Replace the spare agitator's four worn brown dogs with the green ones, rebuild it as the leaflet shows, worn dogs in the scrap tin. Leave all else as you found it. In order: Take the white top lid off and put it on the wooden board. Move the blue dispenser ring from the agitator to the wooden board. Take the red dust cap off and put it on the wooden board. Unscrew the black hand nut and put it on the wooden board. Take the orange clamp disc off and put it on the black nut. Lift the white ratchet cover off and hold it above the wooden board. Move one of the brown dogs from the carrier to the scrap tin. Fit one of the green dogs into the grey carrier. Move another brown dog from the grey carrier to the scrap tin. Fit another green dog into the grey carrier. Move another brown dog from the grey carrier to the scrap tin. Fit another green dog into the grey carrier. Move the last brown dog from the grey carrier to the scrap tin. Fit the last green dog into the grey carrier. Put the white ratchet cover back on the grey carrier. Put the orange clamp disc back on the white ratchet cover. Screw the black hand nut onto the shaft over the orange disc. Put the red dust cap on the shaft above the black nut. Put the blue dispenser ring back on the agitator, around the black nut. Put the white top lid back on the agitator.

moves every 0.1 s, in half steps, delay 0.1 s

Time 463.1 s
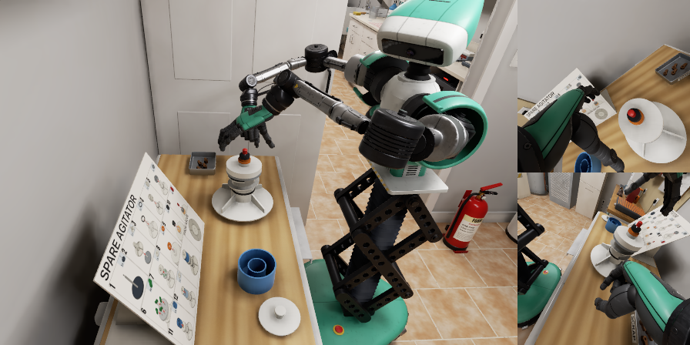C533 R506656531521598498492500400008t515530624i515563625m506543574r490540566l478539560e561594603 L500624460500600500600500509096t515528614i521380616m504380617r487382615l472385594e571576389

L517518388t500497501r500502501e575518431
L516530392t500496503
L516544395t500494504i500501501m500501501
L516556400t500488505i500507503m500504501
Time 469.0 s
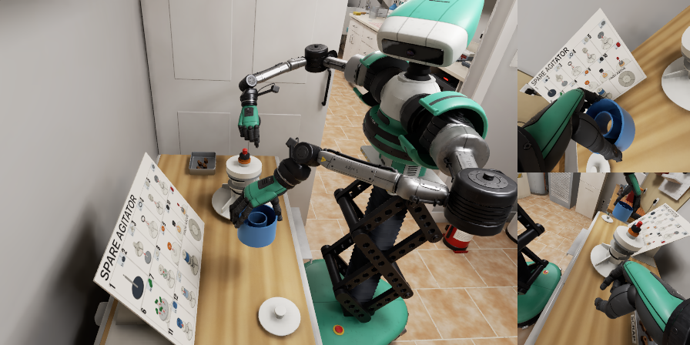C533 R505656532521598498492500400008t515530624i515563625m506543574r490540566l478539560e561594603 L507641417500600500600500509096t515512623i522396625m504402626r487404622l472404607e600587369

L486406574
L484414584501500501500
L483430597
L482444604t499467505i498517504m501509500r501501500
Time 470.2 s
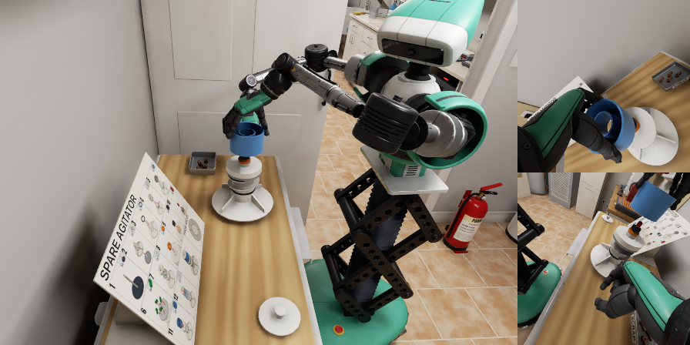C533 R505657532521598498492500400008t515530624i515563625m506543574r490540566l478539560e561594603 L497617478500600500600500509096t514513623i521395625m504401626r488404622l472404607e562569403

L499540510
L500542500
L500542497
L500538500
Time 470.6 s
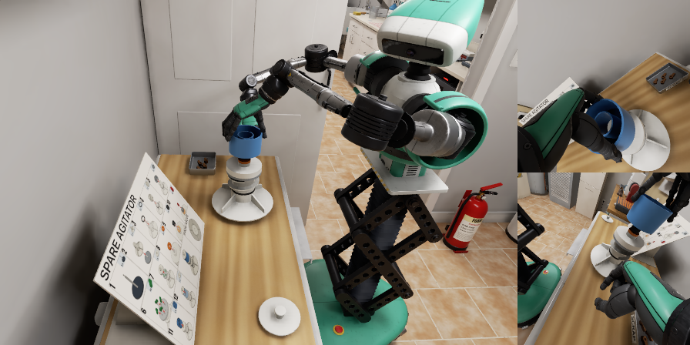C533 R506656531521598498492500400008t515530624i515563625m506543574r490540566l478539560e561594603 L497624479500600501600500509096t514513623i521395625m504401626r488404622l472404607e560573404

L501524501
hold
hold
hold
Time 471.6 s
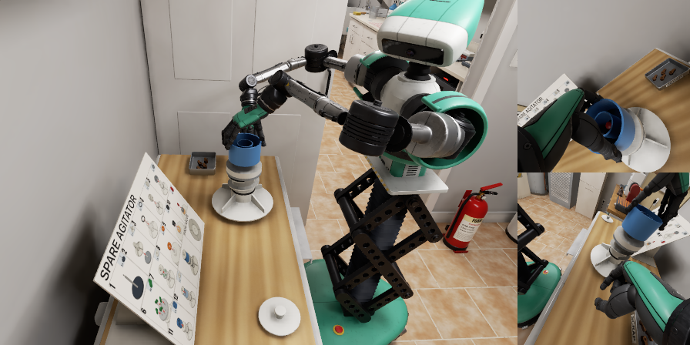C533 R505656532521598498492500400008t515530624i515563625m506543574r490540566l478539560e561594603 L496630479501600500600499509096t514513623i521395625m504401626r488404622l472404607e559575404

L500508500
L500508500
L501508501e500494503
Le501492501
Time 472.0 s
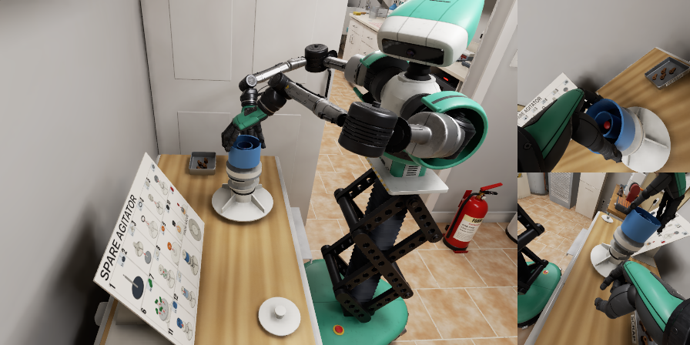C533 R505656531521598498492500400008t515530624i515563625m506543574r490540566l478539560e561594603 L496632479501600500600499509096t514513623i521395625m504401626r488404622l472404607e559575404

hold
L501500499
hold
hold
L500500500t502467505i498515504r500502500
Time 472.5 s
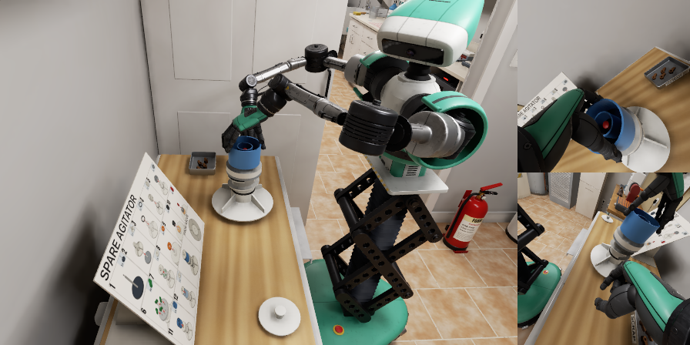C533 R505656531521598498492500400008t515530624i515563625m506543574r490540566l478539560e561594603 L496632479501600500600499509096t514513623i521395625m504401626r488404622l472404607e559575404

L500502500
L500506500
L500510500
hold
hold
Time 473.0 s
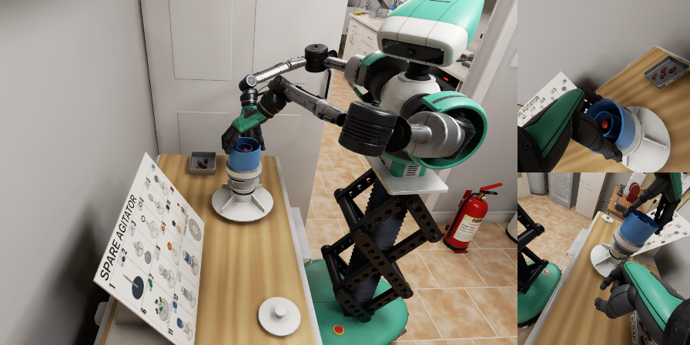C533 R505656532521598498492500400008t515530624i515563625m506543574r490540566l478539560e561594603 L496634479501600500600499509096t515513623i521396625m504401626r487404622l472404607e559576404

hold
L501510501t501462505i498517504m501512500r501503500
L501520501t501457504i498520504m501513500r501504500
L500524500t501456504
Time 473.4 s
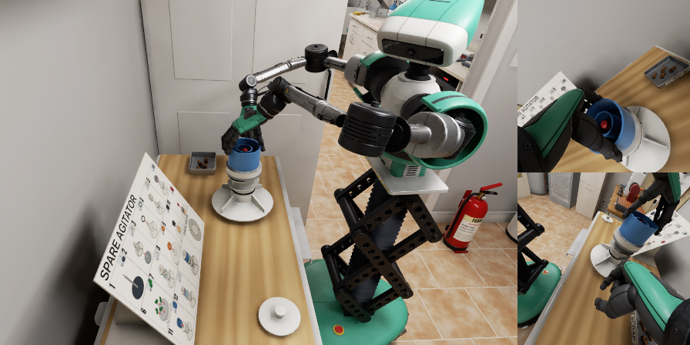C533 R506656532521598498492500400008t515530624i515563625m506543574r490540566l478539560e561594603 L496635479500600500600500509096t515513623i520396625m504401626r487404622l472404607e559576404

L500530500r501503501
L499532499
Lt501454503i500522504m500512500r500505501
L499520499
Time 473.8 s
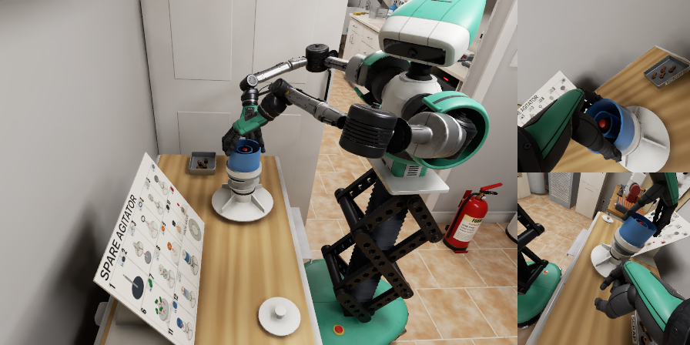C533 R506656532520598498492500400008t515530624i515563625m506543574r490540566l478539560e561594603 L497635479500600501600500509096t514512623i520397625m504401626r487404622l472404607e559577404

L499508499
L499500499
L499492499
hold
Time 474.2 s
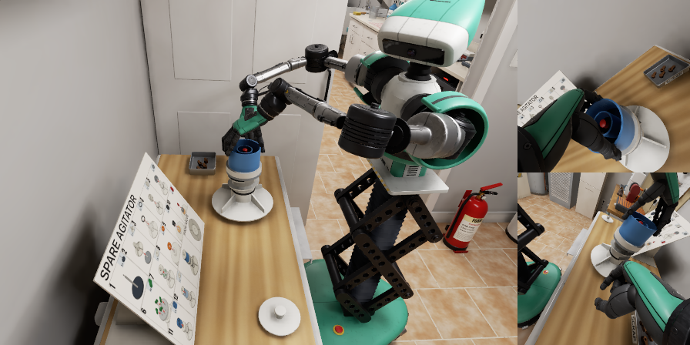C533 R506657532521598498492500400008t515530624i515563625m506543574r490540566l478539560e561594603 L497635479501600500600499509096t515511623i521397625m503401626r487404622l472404607e559577404

L500492500
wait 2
L499496499t501467504i499517504m501509500r501503500
L499500499t500489503i500506502m500503500r500501500
Lt500501500i500499500m500499500r500499500
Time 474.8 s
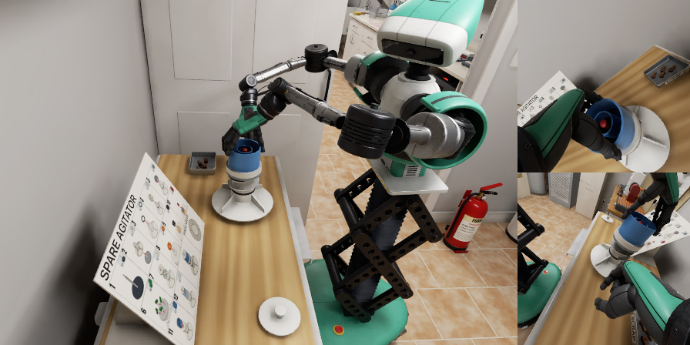C533 R506656532521598498492500400008t515530624i515563625m506543574r490540566l478539560e561594603 L497634479501600500600499509096t515512623i521396625m504401626r487404622l472404607e559577404

Lt500500499m500498500r500498500l500499499
L500496500t500498500i500499500m500497500r500497500l500498499
L500490500t500499500i500499500m500497500r500497500l500497499
L500474500t500501498i500493496m500492498r500493500l499493497
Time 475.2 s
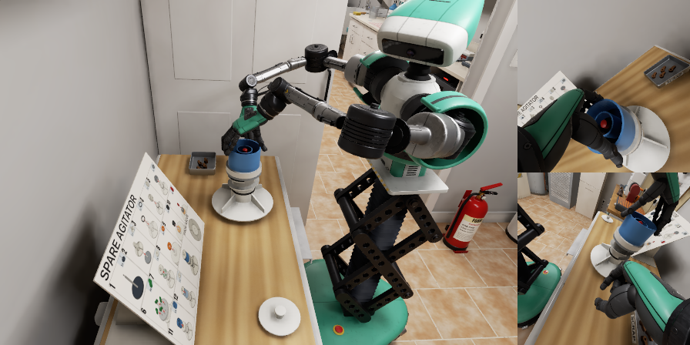C533 R506656532521598498492500400008t515530624i515563625m506543574r490540566l478539560e561594603 L497634479501600500600499509096t515517621i521395624m503398626r487401622l472404607e559576404

L500460500t500508495i500489494m500488495r500484495l500489494
L500448500t498508495i500488494m500489495l500487492e507474501
L501446501t500503499i500491495r501489495
L501462501t500500501i500494496l500493495
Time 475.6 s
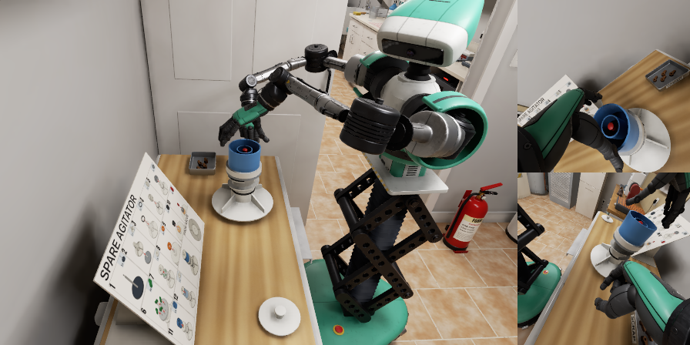C533 R505657531521598498492500400008t515530624i515563625m506543574r490540566l478539560e561594603 L496624479501600500600499509096t514523616i521387621m503386621r487386617l472390599e560572404

Lt501499501m501499499
hold
Lt500500499
hold
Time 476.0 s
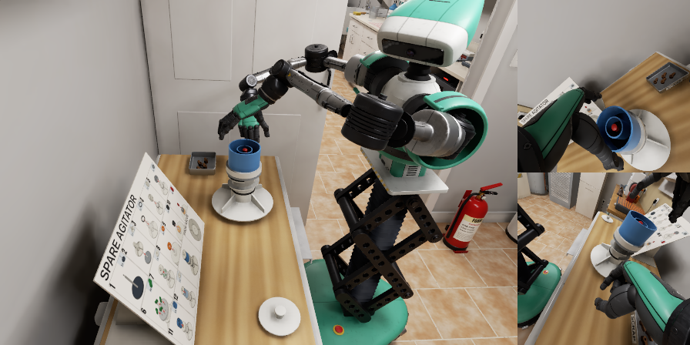C533 R505656531521598498492500400008t515530624i515563625m506543574r490540566l478539560e561594603 L496623479501600500600499509096t515522618i521387621m504385620r488384616l472387596e560571404

Lt500499500
Lt500498502i501499500m500501501r500508502l500501501
Lt500495504i502503502m501504503r500541501l501521510
Lt501491505i503507503m502507504r501567479l505557504
Li502508503m502508504r502564453l507571476
Lr501536450l505551455
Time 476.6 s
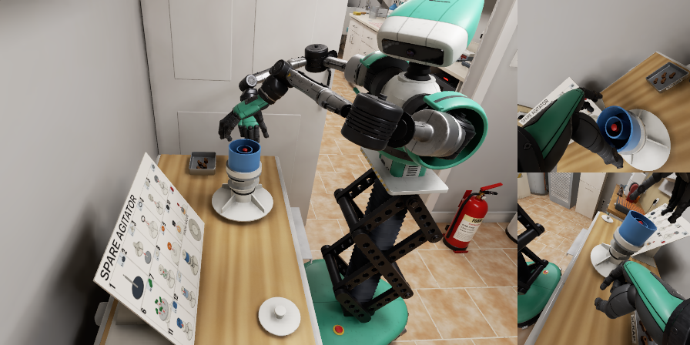C533 R506656532521598498492500400008t515530624i515563625m506543574r490540566l478539560e561594603 L496623479501600500600499509096t515516622i523393624m506390623r489439609l475426607e560571404

Lt500498501r501510469
Lr501501491l500500482
Lr500500498l501500497
L501484499t500495501i500503500m500506500r500500498l501500497
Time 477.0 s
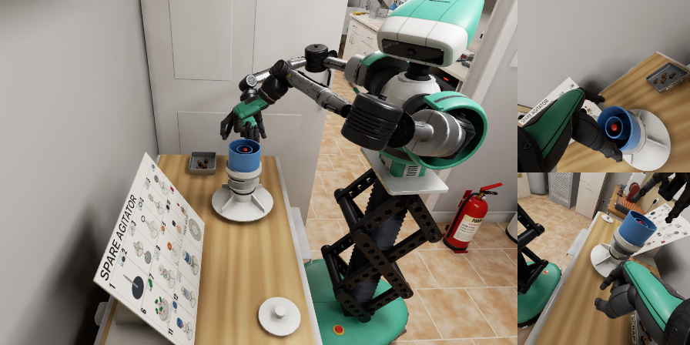C533 R506656532521598498492500400008t515530624i515563625m506543574r490540566l478539560e561594603 L496623479501600500600499509096t515512623i523399626m506394625r490460568l478461562e560571404

L501456496t500489501i500508499m500512500r500500498
L508444474t500486501i500508499m500512500
L518460434t500488501m500512500
L528482403i501506499m500512500e554504422
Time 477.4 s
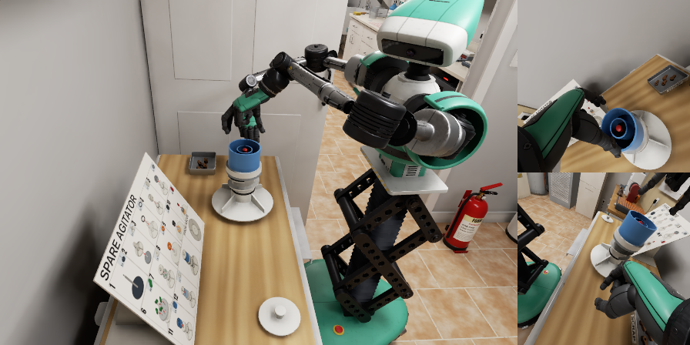C533 R505657532521598498492500400008t515530624i515563625m506543574r490540566l478539560e561594603 L497615476500600500600500509078t515500626i523408626m506405625r490460566l479461560e564570400

L530494386t500496498i501511500m500512500e565510416
L530504386t500492499i500513500m500512500e569518420
L530516389t500490500i500506500m500505500e575526422
L530526391t499490500i500505500m500505500
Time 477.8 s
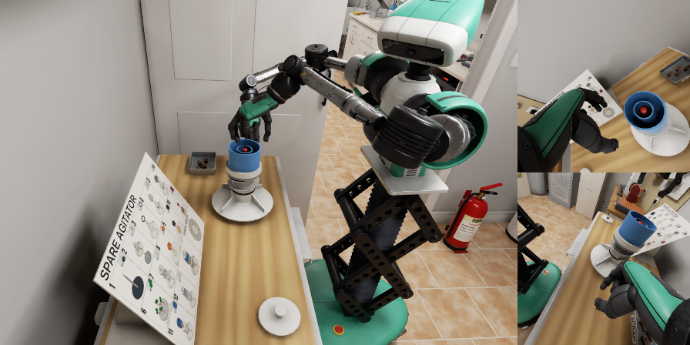C533 R506656531521598498492500400008t515530624i515563625m506543574r490540566l478539560e561594603 L503614454500600501600500509057t515492624i524419625m506420625r490460566l479461560e578573383

L529536393t500492500i500505500m500504499r500500499
L529548396499500499500t500501500i500502500m500502500r500500501
L526554399t500499500i500501500m500501500r500500501
L525562403m500499501r500500501
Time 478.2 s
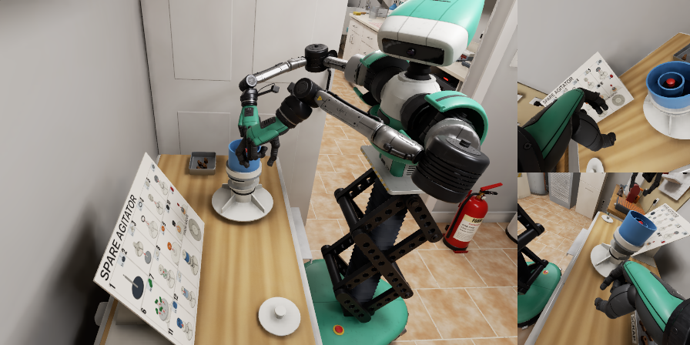C533 R506657532521598498492500400008t515530624i515563625m506543574r490540566l478539560e561594603 L509622433500600500600500509047t515485624i524423625m506423625r490460566l479461560e594582371

L527566407
L525570409
L525570409
L525570409
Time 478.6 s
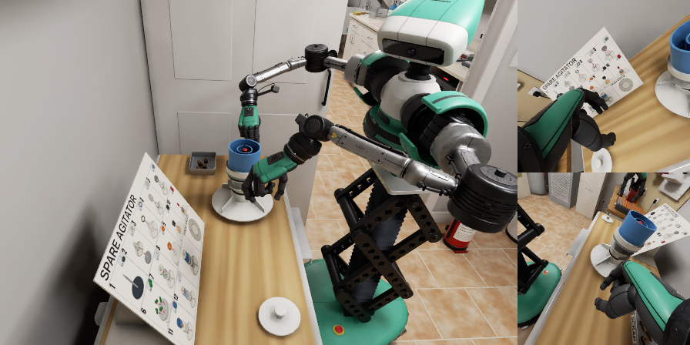C533 R506656532521598498492500400008t515530624i515563625m506543574r490540566l478539560e561594603 L514636414500600501600500509046t515484624i524423625m506423626r490460566l479461560e610589366

L525570409
L527572410
L527572410
L527570410497500500500
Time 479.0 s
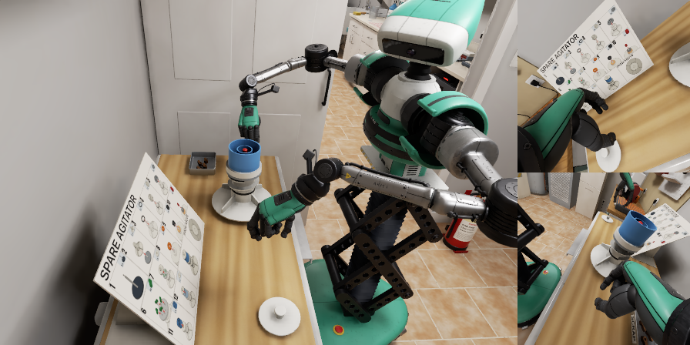C533 R506656531521598498492500400008t515530624i515563625m506543574r490540566l478539560e561594603 L518650396500600501600500509046t515484624i524423625m506423626r490460566l479461560e623593365

L524568410
L524570416e527512503
L520570426e517510502
L515568446e506508503
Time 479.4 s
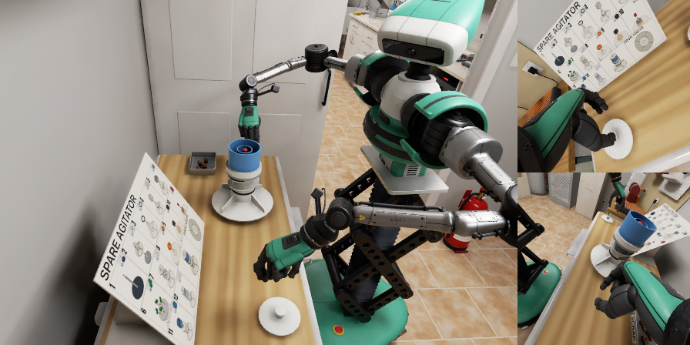C533 R506657531521598498492500400008t515530624i515563625m506543574r490540566l478539560e561594603 L523664379500600500600500509046t515484624i524423625m506423626r490460566l479461560e629595366

L507558469e493502502
L504542487e490502499
L501520499
hold
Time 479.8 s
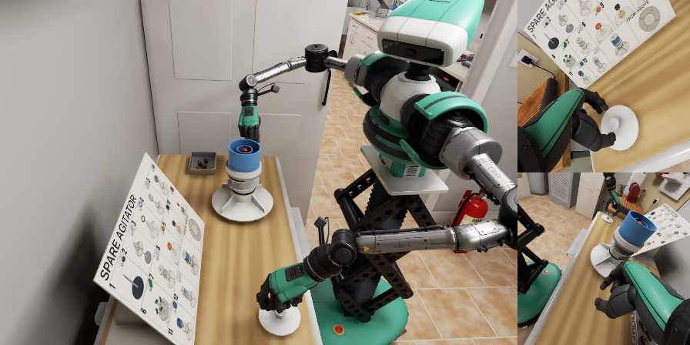C533 R506656531521598498492500400008t515530624i515563625m506543574r490540566l478539560e561594603 L525675373500600500600500509046t515484624i524423625m506423626r490460566l479461560e627596366

hold
hold
L500512500t500497500i500503500m500503500
L499526499t500495500i500505500m500506500
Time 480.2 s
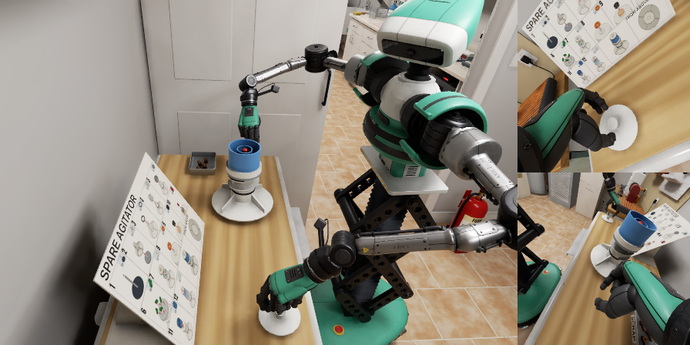C533 R506656531521598498492500400008t515530624i515563625m506543574r490540566l478539560e561594603 L525675373500600500600500509045t515484624i524423625m506423626r490460566l479461560e627596366

L500532500t500495500
L500526500t500495500i500505500m500506500
L500522500t500496500i500505500m500506500
L500518500t500496500i500505500m500506500
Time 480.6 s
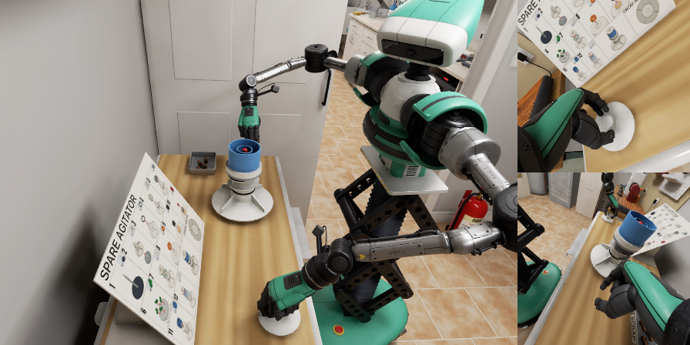C533 R505656531521598498492500400008t515530624i515563625m506543574r490540566l478539560e561594603 L524681373500600500600500509033t515478624i524430625m506431626r490460566l479461560e625596365

L500512500t500496500i500505500m500506500
Lt500496500i500505500m500506500
Lt500495500i500505500m500506500
Lt500495500i500505500m500506500
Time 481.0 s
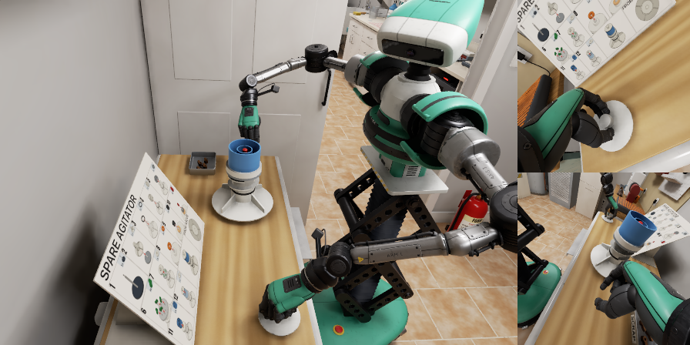C533 R506656532521598498492500400008t515530624i515563625m506543574r490540566l478539560e561594603 L524683373500600500600500509023t515475625i524436625m506438626r490460566l479461560e624596365

Lt500494500i500505500m500501499
Lt500496499i500501500m500503499
Lt501490497i499503498m500505497r500500498l500499499
Lt501484495i499506497m500509496r500500497l500500497
L500494500t501483495i499507497l501500497
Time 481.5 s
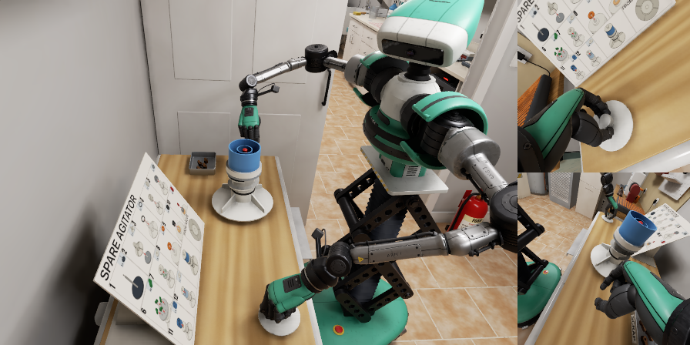C533 R506656532521598498492500400008t515530624i515563625m506543574r490540566l478539560e561594603 L524683373500600500600500509019t515472624i524438625m507439625r490460565l479461558e624596365

L500486500i499507498r500500497l501500497
L500476500m499508497r500500497l501499497
L500468500
L500462500r500500497l500500498
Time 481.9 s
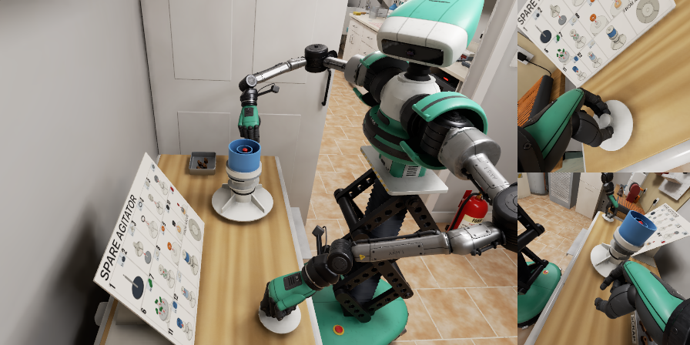C533 R505656531521598498492500400008t515530624i515563625m506543574r490540566l478539560e561594603 L524679373500600500600500509018t515472624i524438625m506440625r490460561l479460555e626596365

L500464500r500500497l500500498
L500476500
hold
Lr500499498l500499498
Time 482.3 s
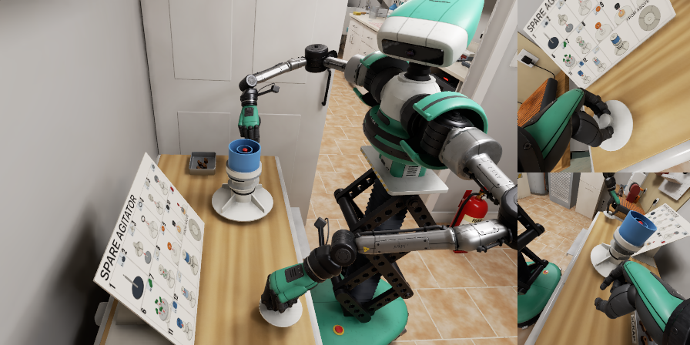C533 R506656531521598498492500400008t515530624i515563625m506543574r490540566l478539560e561594603 L525674373500600500600500509018t515472624i524438625m506440625r490460558l479460552e628596366

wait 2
L495482517r500499499l500499499
L489464539
L482442563
L480430577r499498499
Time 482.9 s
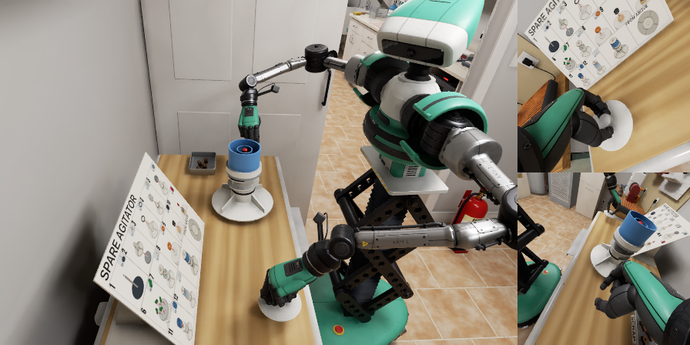C533 R506656531521598498492500400008t515530624i515563625m506543574r490540566l478539560e561594603 L523670378500600500600500509018t515472624i524438625m506440625r490459557l478459551e627595365

L475420586
L476420587
L475420586
L477420586503500500500
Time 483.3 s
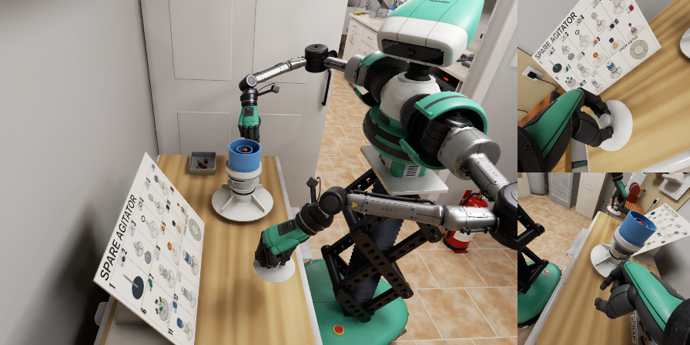C533 R506656532521598498492500400008t515530624i515563625m506543574r490540566l478539560e561594603 L519654395500600499600500509018t515472624i524438625m506440625r490457556l478458551e621594365

L477420586e443478502
L477420586e438470505
L475422589e430464511
L475428591e424464520
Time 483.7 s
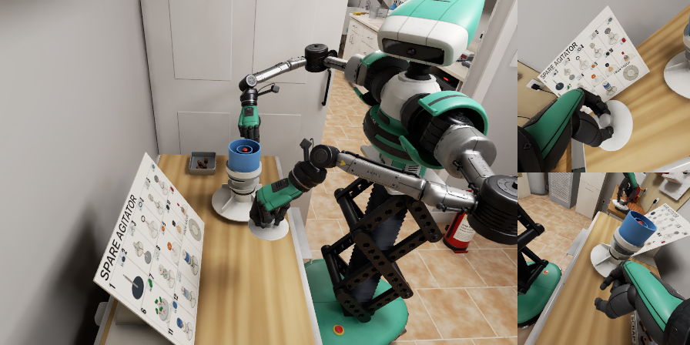C533 R506656531521598498492500400008t515530624i515563625m506543574r490540566l478539560e561593602 L514638411500600500600500509018t515472624i524438625m506440625r490457556l478458551e609588367

L474436596e419462525
L472444600e415460533
L472454606e412460541
L471460610e414458548
